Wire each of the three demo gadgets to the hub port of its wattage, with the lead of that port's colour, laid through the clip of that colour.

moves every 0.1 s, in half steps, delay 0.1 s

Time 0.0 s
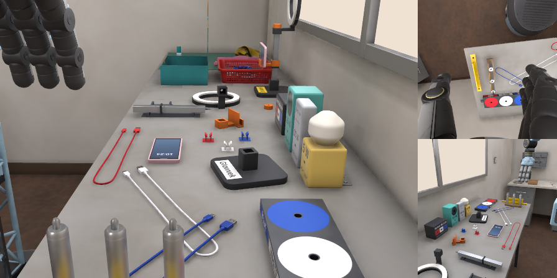C520 R451517341500600501517499599153t500408676i530590678m500590678r470590678e390379410

hold
Ri500503499r500503499
Ri500513494r500513494
Ri500520490r500520490
Ri500528482r500528482
Ri500522485r500522485
Ri500515489r500515489
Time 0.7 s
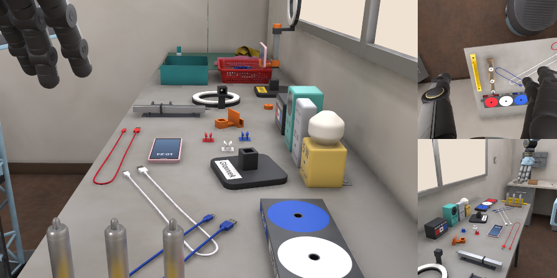C520 R451517341500600501517499599153t500407676i530614666m500590678r470614666e390379410

Ri500507494r500507494
hold
hold
R504504506500496500500t500504500m500497500
R512512513501492498500t500505500m500495500
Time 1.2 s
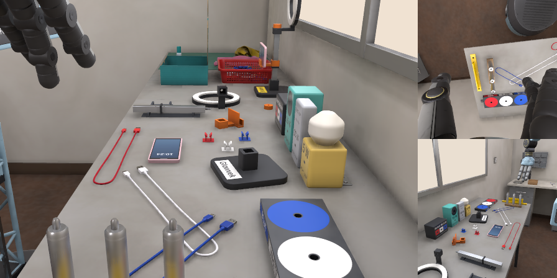C520 R452517341500600501516499599153t500408676i530621660m500589678r470621660e390379410

R518518520503488499500
R518520520503488499500t500504500m500496500
R518520520503488499500t500504500m500496500
R518520520503488499500m500496500
R518520520503488499500t500503500m500496500
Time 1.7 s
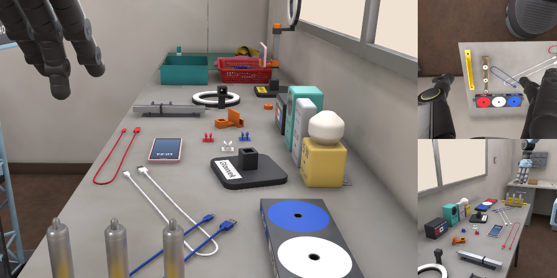C520 R456522346500600503506497600144t500415676i530621660m500582679r470621660e391381409

R518518520501486498500t500503499m500496499
R518518520501486498500m500496499
R517518522503488499500t500503500m500496500
R518520520503488499500t500503500m500495500
R518520520503488497500t500504500m500495500
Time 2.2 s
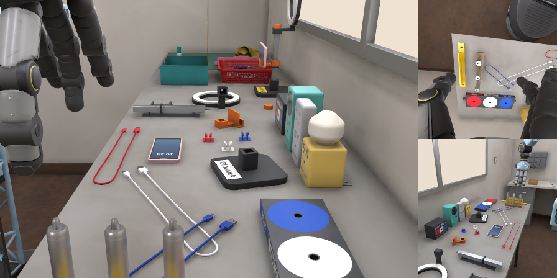C520 R461527351501600505494496600134t500419676i530621660m500576678r470621660e393383407

R518518520503488497500t500504500m500495500
R518518520503488499500t500504500m500495500
R520518521501488498500t500503500m500495500
R520520521501488498500t500503500m500495500
R518520520503488499500t500503500m500495500
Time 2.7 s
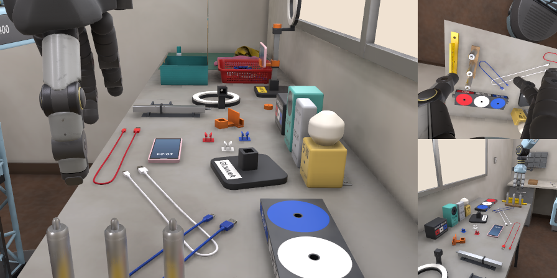C520 R466532356502600507483494598121t500424676i530621660m500568678r470621660e395385404

R518520520503486499500t500504500m500495500
R518518520503486499500t500504500m500495500
R518516520503488499500t500504500m500495500
R518518520502488496500t500504499m500495500
R518520520502488496500t500504500m500495500
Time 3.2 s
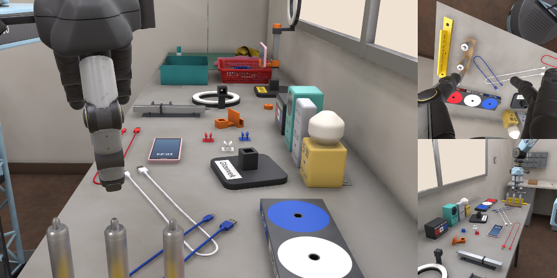C520 R471537362503600509470492595107t500430676i530621660m500560678r470621660e398389401

R515518521503488499500t500504500m500495500
R518518520503488499500t500505500m500495500
R520520521503488499500t500505500m500495500
R520520521503488499500t500505500m500495500
R518518520501488498500t500505500m500495500
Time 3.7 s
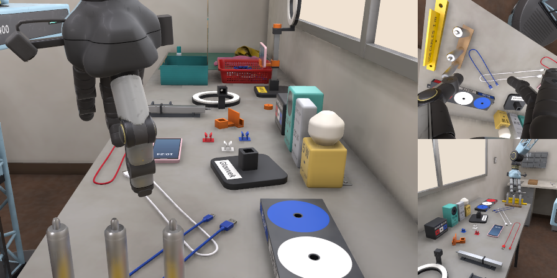C520 R475542367503599512460490591096t500435676i530621660m500554678r470621660e400392398

R518518520501486498500t500505500m500495500
R517520522503486499500t500505500m500495500
R518520520503488499500t500505500m500495499
R518518520503488499500t500504500m500495496
R518518520503488497500t500504500m500494494
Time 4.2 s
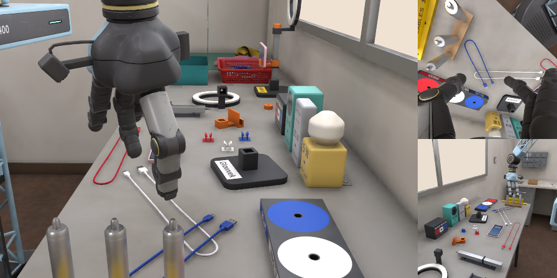C520 R480547372502599513449489586082t500442676i530621660m500547677r470621660e403396396

R520520521503488497500t500504500m500495492
R518518518501488498500t500505500m500496493
R518518520501488498500t500505500m500496493
R517518522503488499500t500505500m500496493
R518520520503488499500t500505499m500496493
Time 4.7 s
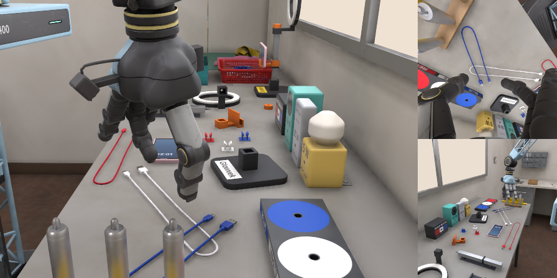C520 R485552378502599516440489579068t500447676i530621660m500538666r470621660e407400393

R518518520501486498500t500505497m500496495
R520518521501486498500t500505495m500496497
R518518520503488499500t500505493m500496499
R518520520503488499500t500504494m500495500
R518520520503488499500t500506491m500495500
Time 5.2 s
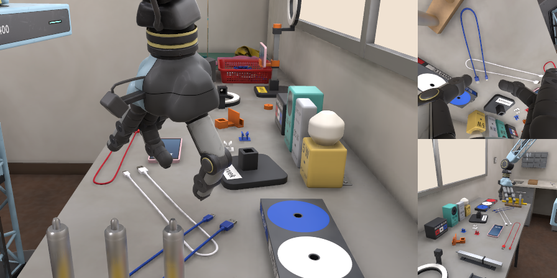C520 R489557383501598518431488571053t500456670i530621660m500532660r470621660e411405391

R518518520503488497500t500506491m500495500
R518518520502488496500t500505491m500495500
R518520520501488498500t500503494m500495500
R519518523503488499500t500503497m500495500
R518518520503488499500t500503500m500495500
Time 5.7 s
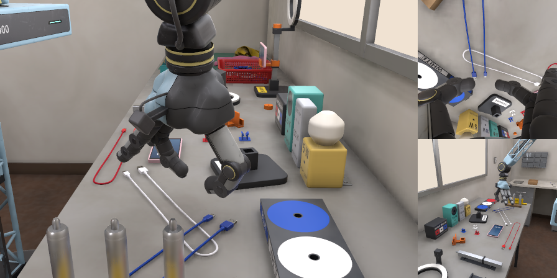C520 R494562389501598520423488563038t500464657i530621660m500524660r470621660e415410389

R516518519503486499500t500503501m500495500
R513514516501490498500m500495500e505522487
R508506507t500504500m500495500
Rt500507500m500495500
Rt500507500m500495500
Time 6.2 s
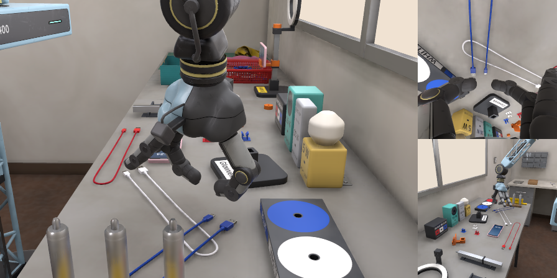C520 R497566392500598521418488556027t500468658i530621660m500517660r470621660e417415386

Rt500507500m500496500
Rt500506500
Rt500506499
Rt500506499
Rt500506499
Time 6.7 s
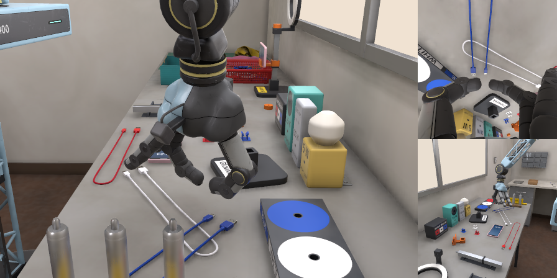C520 R497566392500598521418488556013t500477658i530621660m500513660r470621660e417415386

Rt500505500
Rt500505500
Rt500505500
Rt500502499i500503497m500496498r500503497
Rt500500499i500504496m500499500r500504496
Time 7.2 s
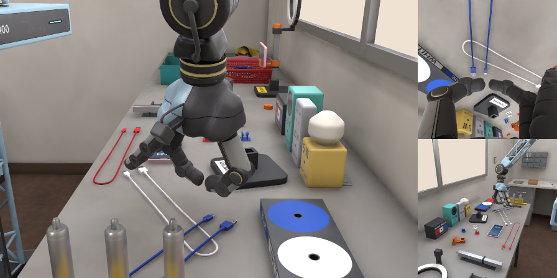C520 R497566392500598521418488556006t500484658i530621660m500512660r470621660e417415386

R499512502t500500499m500499500
R497528501500502500500t500501500m500502501
R495546502498504499500
R493554501499504497500
R495550502499504497500
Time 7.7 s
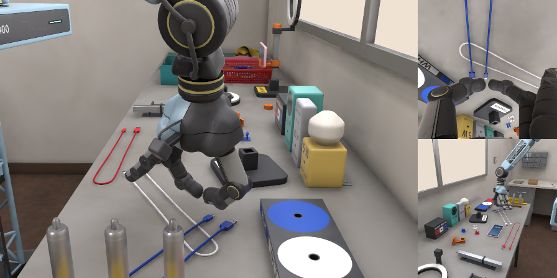C520 R497573392501598521419488558004t500485657i530620661m500512660r470620661e419418385

R496540500
R497528501
R500522500
R500514500
hold
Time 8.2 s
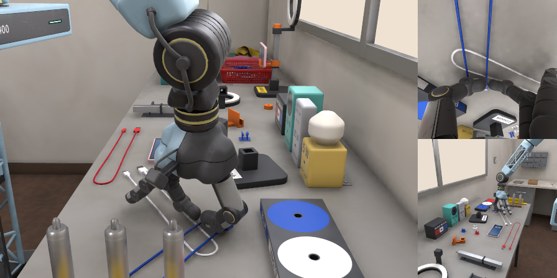C520 R496582393502598521420489559004t500485657i530620661m500512660r470620661e422424383

R499502502
Rt500501501
hold
hold
R502502505t500500501
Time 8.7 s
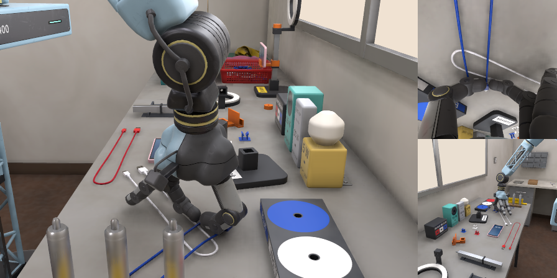C520 R496582393502598520420490559004t500486658i530620661m500512660r470620661e422424383

R508504512
R514504519
R517504522
R516504524
R516504524t500499501
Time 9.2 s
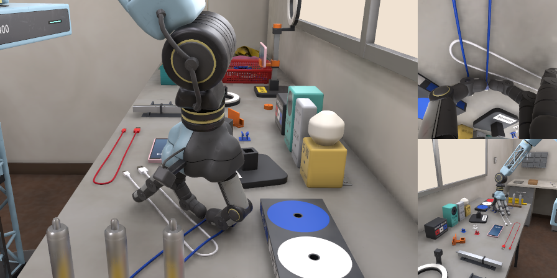C520 R499582396502598520420490559003t500486658i530620661m500512660r470620661e425424385

R513504521
hold
hold
hold
Rt500503500m500496500
R501506503t500505500m500495500
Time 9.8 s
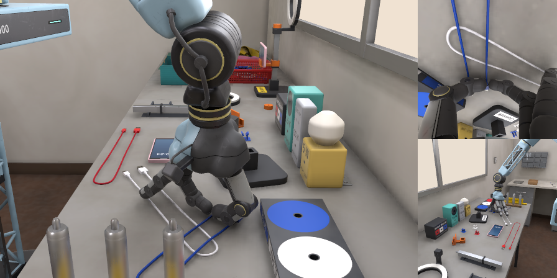C520 R501582399503598520420490559003t500486658i530620661m500512660r470620661e427424386

Rm500495500
R498506504t500501500i500504497m500498499r500504497
Rt500502498i500500499m500495496r500500499
Ri500496503r500496503
Rt500504498i500492506m500494497r500492506
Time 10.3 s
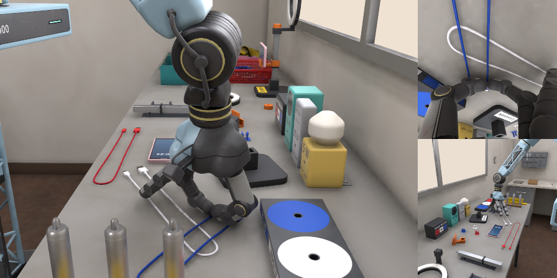C520 R501582399503598520420490559000t500488658i530622660m500510661r470622660e427424386

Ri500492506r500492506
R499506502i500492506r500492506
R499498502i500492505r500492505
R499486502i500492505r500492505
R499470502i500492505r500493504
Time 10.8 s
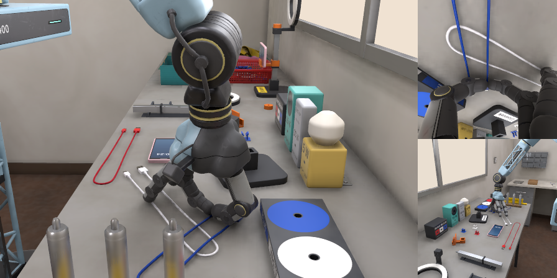C520 R501582399502598520420490559000t500488658i530612667m500510660r470610668e427424386

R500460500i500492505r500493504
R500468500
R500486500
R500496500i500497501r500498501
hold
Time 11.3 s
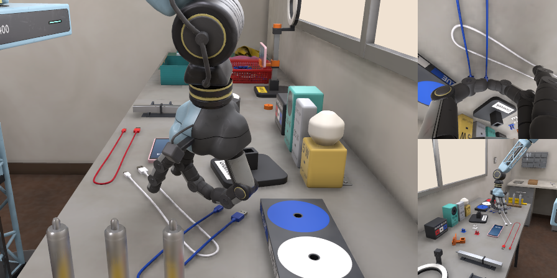C520 R501575399502598520420489559000t500489658i530602673m500508660r470601673e424419387

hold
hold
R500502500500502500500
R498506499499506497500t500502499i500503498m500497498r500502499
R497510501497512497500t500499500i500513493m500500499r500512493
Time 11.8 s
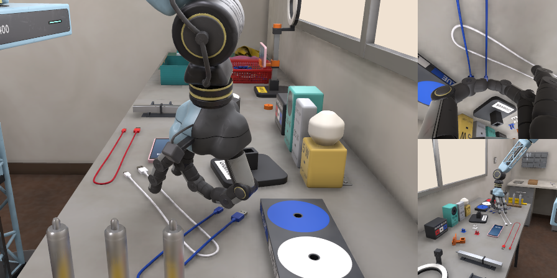C520 R501575399502598520420489559000t500489658i530600674m500508660r470601673e424419387

R497512501497514497500t500497500i500516490m500503500r500519488
R499512502497514497500t500496500i500520487m500504500r500518487
R498514499497514497500i500514489r500514489
R498514499497514497500i500510492
R497516501499510497500
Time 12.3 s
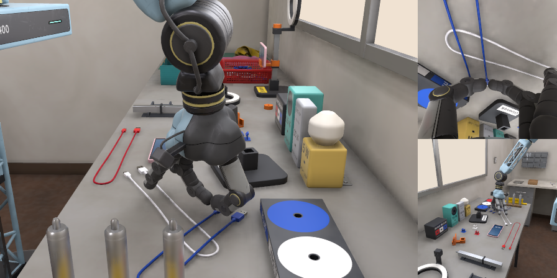C520 R500578399507598517428493569003t500486658i530620661m500512660r470620661e426418389

R497518501498506499500
R500518500
R502518501
hold
R498504499
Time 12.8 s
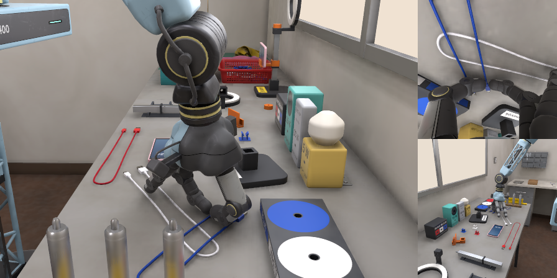C520 R500583399509598516431495572004t500486657i530625656m500513660r470624657e428419390

hold
hold
R502506505t500499502
R504508510m500500501
hold
hold
